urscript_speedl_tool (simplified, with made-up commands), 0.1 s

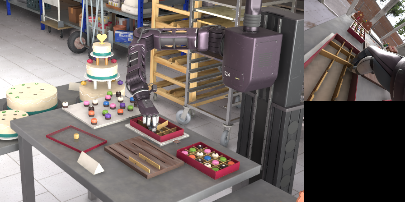R 23 804 1727, 2 100 -7, 51 -7 -86, 0, tips 12 32 105, 21 44 106, 5 47 106, -8 35 47, -18 35 42. Base. Camera 828, 1 37 93, 100 -3 0

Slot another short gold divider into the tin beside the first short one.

speedl(in_tool([0.000, 0.000, 0.000, 0.00, 0.00, 0.00]), a=5)
rq_move(232)
set_thumb([0.000, -0.021, 0.002])
set_index([0.002, 0.041, 0.002])
set_middle([0.001, 0.026, -0.001])
set_ring([0.000, 0.000, 0.000])
set_little([0.000, 0.000, 0.000])
set_base([0.000, 0.000, 0.00])
